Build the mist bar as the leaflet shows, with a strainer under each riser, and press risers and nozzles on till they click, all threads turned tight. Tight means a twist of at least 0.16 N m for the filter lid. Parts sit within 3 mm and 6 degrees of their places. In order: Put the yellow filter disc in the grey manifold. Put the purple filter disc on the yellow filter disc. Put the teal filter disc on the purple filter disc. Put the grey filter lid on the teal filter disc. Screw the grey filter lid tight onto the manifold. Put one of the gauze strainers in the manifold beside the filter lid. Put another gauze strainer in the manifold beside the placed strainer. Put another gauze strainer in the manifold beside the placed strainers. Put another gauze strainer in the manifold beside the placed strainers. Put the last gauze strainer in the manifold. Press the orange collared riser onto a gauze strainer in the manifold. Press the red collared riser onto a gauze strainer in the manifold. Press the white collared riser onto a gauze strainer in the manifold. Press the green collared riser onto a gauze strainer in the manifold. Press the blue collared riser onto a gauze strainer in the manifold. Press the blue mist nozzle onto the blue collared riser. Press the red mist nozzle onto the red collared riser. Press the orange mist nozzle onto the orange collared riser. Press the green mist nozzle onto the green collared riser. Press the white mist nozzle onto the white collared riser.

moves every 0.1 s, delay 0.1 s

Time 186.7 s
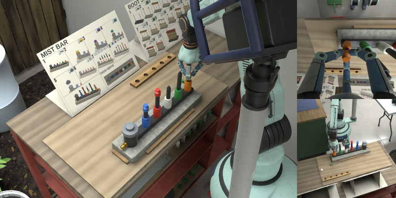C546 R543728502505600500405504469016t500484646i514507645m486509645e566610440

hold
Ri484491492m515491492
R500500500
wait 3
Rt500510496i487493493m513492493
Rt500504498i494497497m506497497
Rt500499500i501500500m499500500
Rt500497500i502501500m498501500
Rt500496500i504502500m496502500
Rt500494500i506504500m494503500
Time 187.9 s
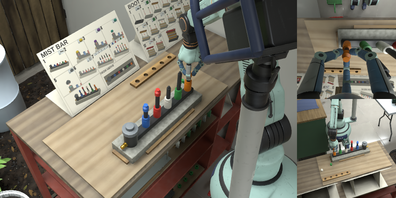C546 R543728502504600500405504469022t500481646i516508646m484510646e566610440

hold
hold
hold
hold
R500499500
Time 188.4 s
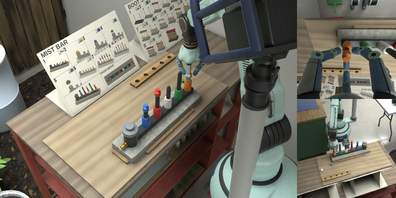C546 R543728502504600500405504469033t500476646i522512646m479512646e566610440

R500489500
R500477501t500497500i502502500m498501500
R499469509500492500500
R498467520500482500500
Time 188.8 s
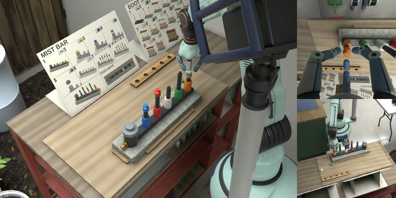C546 R542719504504600501406504465036t500474646i523513646m477513646e567608437

R496482532499477501500
R495502539499476501500
R496521537499475501500
R496534531500474501500
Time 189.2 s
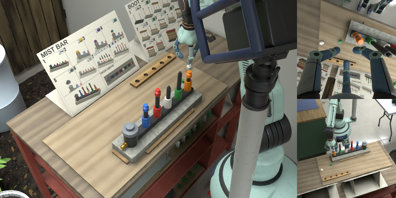C546 R541718519503600500425502434038t500473646i524514646m477513646e565613447

R497541523500475502500
R498545517500476502500
R499547511500475501500
R499548507500475501500
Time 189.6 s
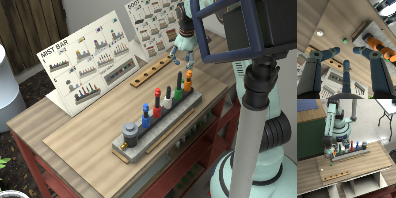C546 R540737527501600500454500411038t500473646i524514646m477513646e561623460

R499542504500478501500
R500534501500483501500
R500520500501490501500
R500507500501496501500
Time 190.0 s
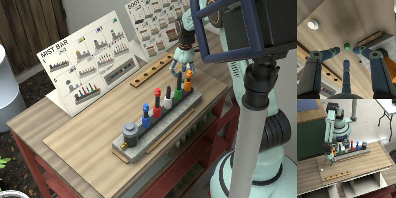C546 R539752528500600500479500402038t500473646i524514646m477513646e559630467

hold
hold
R500505498
R501510496
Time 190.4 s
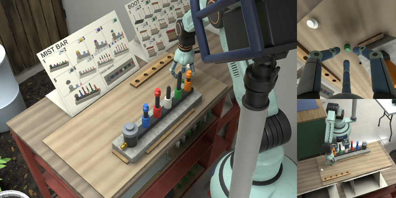C546 R539752528500600500479500402038t500473646i524514646m477513646e559630467

R500516497
R500520499
R500519500t500503499i496498499m504498499
R500515500t500503500i498499500m502499500
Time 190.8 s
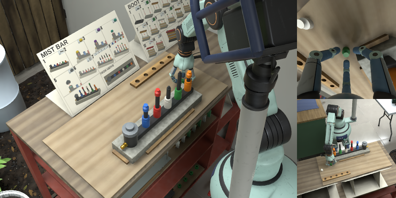C546 R540760527500600500479500402037t500473646i523513646m477513646e558634470

R500508500t500503499i497498499m503498499
Rt500501501i500500501m500500501
Rt500502499i497498499m503499499
Rt500503501i497499501m502499501
Rt500504501i497498501m507496501
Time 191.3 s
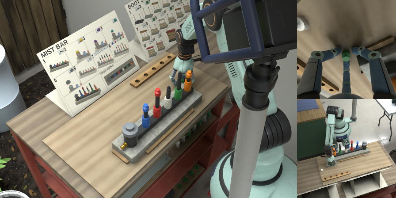C546 R540762527500600500479500402030t500477646i520512646m480512646e558635471

Rt500503501i497498501m502499501
Rt500505500i496497500m504498500
Rt500502499i498499499
Rt500505498i494497497m506496497
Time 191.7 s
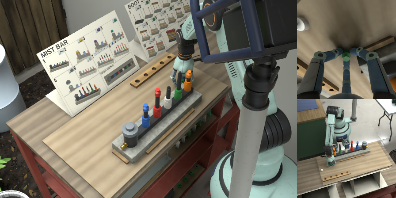C546 R540762527500600500479500402021t500482647i516509647m484510647e558635471

Rt500507497i491495495m510494495
Rt500509496i489494494m511493494
Ri490494495m510494495
hold
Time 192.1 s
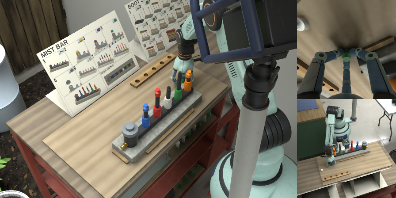C546 R540762527500600500479500402017t500483646i515508645m486508646e558635471

hold
R500485500500501500500i491495496
R500469500500503500500
R500455500500507500500
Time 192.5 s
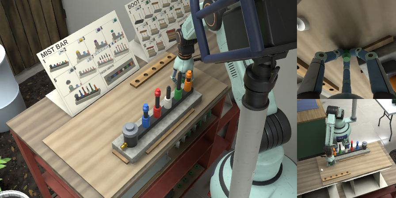C546 R540758527500600500478500402017t500483646i515509646m486509646e559631468

R500448500499510499500
R500444500499512499500
R500444499500513500500
R500443499500513500500
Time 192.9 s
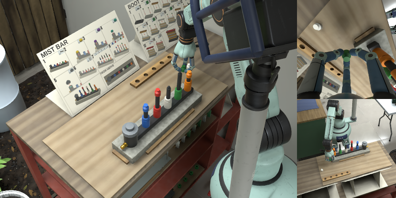C546 R540735527500600500463500407017t500483646i515509646m486509646e562621458

R500443498499513500500
R499444498499513500500
R499444497500513500500
R499445494500513499500
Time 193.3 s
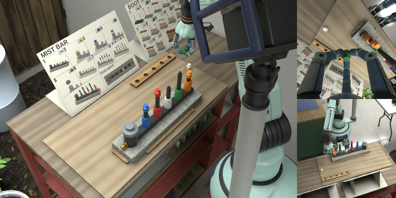C546 R539711526500600500446500416017t500483646i515509646m486509646e566614448

R498445491499513499500i492494496
R497447486499512500500
R495449480499513500500
R493456470500513500500
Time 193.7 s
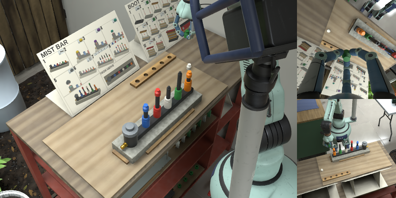C546 R538687521500600501431500428017t500483646i515508646m486509646e569609439

R491464460500513500500
R490477453499512500500
R489492451499512500500
R491516459499513500500
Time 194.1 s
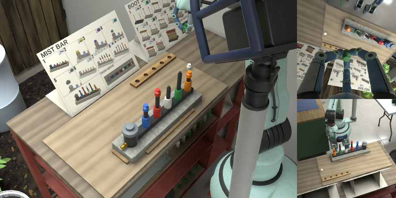C546 R534674503500600501418500443017t500483646i515508646m487509646e573603423

R493537469499513500500
R495550482499512500500
R497554490499512500500m508493496
R499548496499511500500
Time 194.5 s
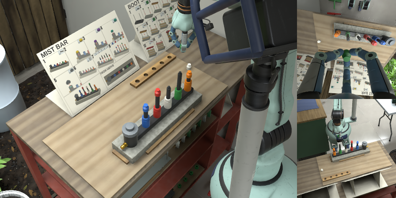C546 R532690491500600500409500459017t500483646i515508646m487509646e574603420

R500537499500508500500
R500520499500505500500
R500506499
hold
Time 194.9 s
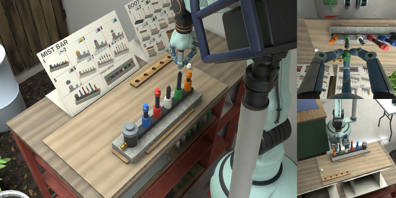C546 R532703491500600499405500470017t500483646i515508646m486508646e572603423

hold
R500508500t500511495i487492493m513491492
R499515499i486492493m514490492
R499515499t500512495
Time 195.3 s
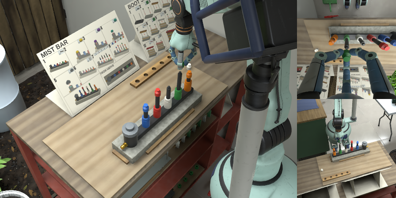C546 R532705490500600499405500469017t500483646i515508646m487508646e571604424

R500511500
R500509500
R500508500
R500509500
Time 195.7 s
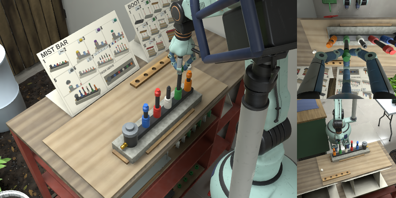C546 R531710490500600500405500469017t500483646i514508646m487508646e570604426

R500510500
R501511500
R501513500500500500500
Rt500512494i488491493
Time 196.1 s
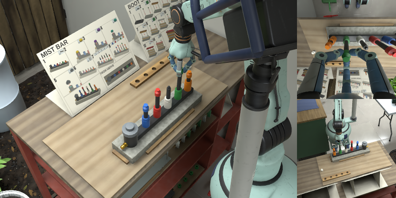C546 R531713490500600500405500469016t500483646i514508645m487508645e569605427

hold
Ri486492492m514491492
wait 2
R500502500
R500498500
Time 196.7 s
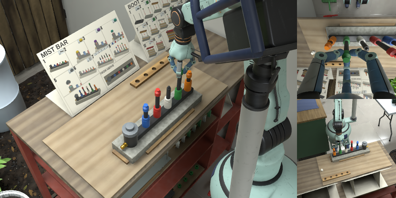C546 R531713490500600500405500469016t500484646i513509645m487508645e569605427

R501497500
hold
hold
R500500500
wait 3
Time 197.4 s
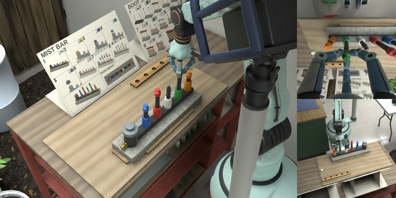C546 R531713490500600500405500469018t500482646i515509646m486509646e569605427

Rt500510496i488492494m512492493
Rt500504498i495497497m505496497
Rt500499500i501500500m499500500
Rt500497500i502502500m498501500
Rt500496500i504502500m496502500
Rt500494500i505503500m494503500
Rt500496500m494503500
Ri503501501m496502501
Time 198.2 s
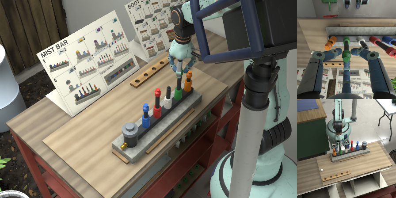C546 R531713490500600500405500469030t500477646i519512646m481512646e569605427

R500499500t500497500i504502501m496502501
R500488500
R501475501
R504468510
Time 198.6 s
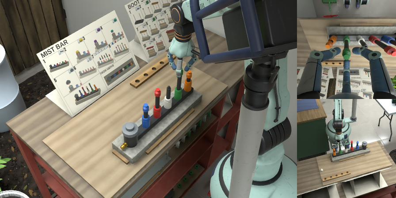C546 R532708490500600500405500469037t500474646i523514647m477513647e571604425

R507465523t500499500
R510476537
R513491545
R514505548
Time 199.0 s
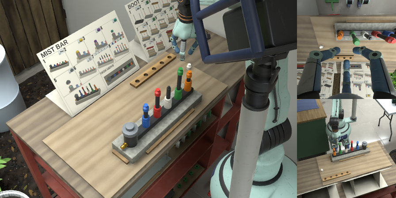C546 R536698505500600500405500469038t500473646i523514647m477513647e570606430

R514514548
R513523545
R512529541
R510534538
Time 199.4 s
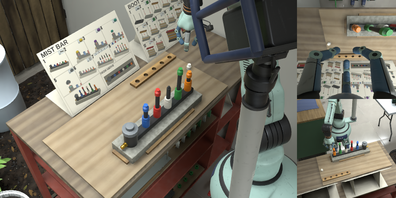C546 R541706524500600499405500469038t500473646i523514647m477513647e567613447

R510538535
R509541533
R509542532
R508544530
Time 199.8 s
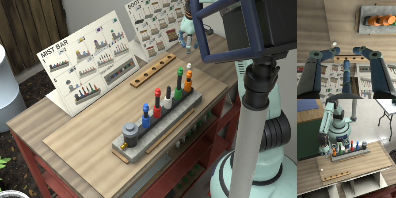C546 R546723538500600499405500469038t500473646i523514647m477513647e565624463

R508545528
R507546526
R507545524
R506542520
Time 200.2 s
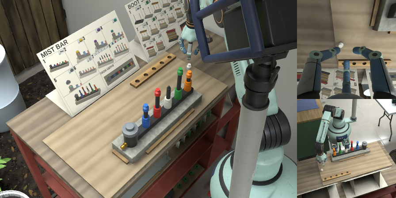C546 R549742550500600499405500469038t500473646i523514647m477513647e565637476

R504534514
R501521507
R500508502
hold
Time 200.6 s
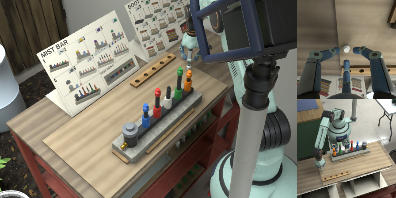C546 R550752554500600500405500469038t500473646i523514647m477513647e565644481

hold
R500513501
R500525501i500499500
R500525501500499501500t500503499i495497498m505497498
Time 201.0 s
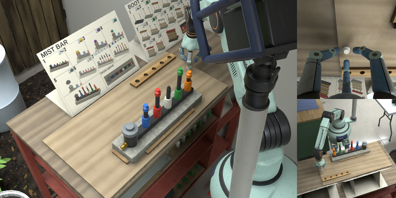C546 R550757554500600500405500469038t500473646i523514647m477513647e564647483

R500517500t500503500i498499500m502499500
R500508500501500500500t500502500i496498499m504498499
Ri501500501m499500501
Rt500502500i497498499m503498499
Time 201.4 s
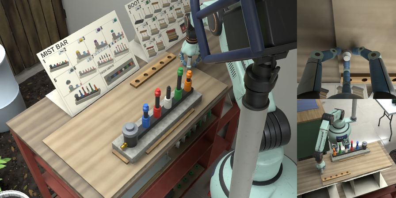C546 R550762554500600500405500469031t500476646i520512646m480512646e564649484

Rt500504501i497498501m503498501
Rt500509501
Rt500504501i497498501m503498501
Rt500505500i496497500m504497500
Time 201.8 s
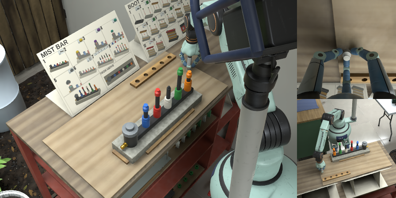C546 R550762554500600500405500469022t500482647i517510647m483510647e564649484

Rt500504498i494497498m506497498
Rt500507496i491495495m509495495
Rt500509495i488494493m512494493
Rt500508496i489494494m511494494
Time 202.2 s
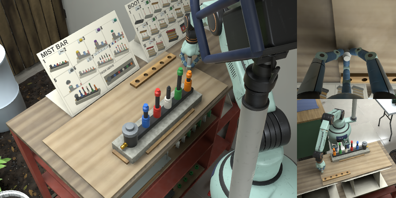C546 R550762554500600500405500469018t500484646i515509646m485509646e564649484

hold
hold
R500486500
R499470499
R498457494
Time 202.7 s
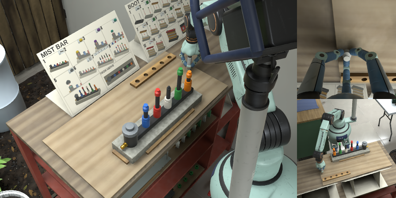C546 R550757554500600501405500469018t500484646i515508646m485508646e564646482

R497451489
R494449484
R492451479
R490453474
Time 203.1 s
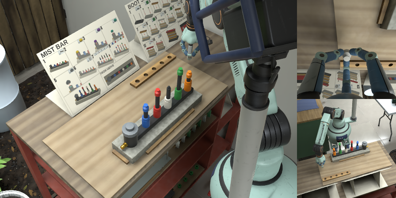C546 R548737549500600501405500469018t500484646i515508646m485508646e565632471

R489455470
R487458467
R486461465
R485463462
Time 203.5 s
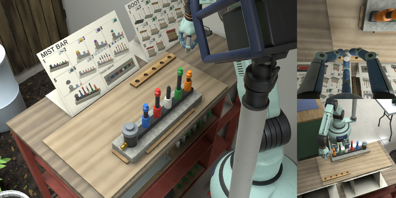C546 R543718536500600501405500469018t500484646i515508646m485508646e565619456

R485466460
R484470457
R483475455
R481481453
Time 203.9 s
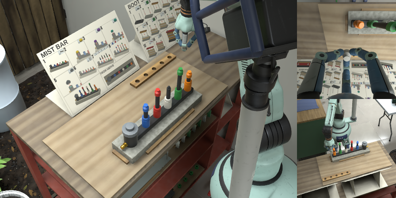C546 R536704518500600501405500469018t500484646i515508646m485508646e567609439

R481487452
R480494450
R480502450
R481511451
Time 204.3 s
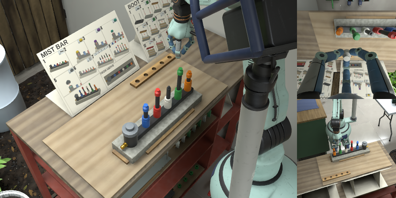C546 R528699496500600501405500469018t500484646i515508646m485508646e570604425

R482519455
R486525466
R492526480
R497517492
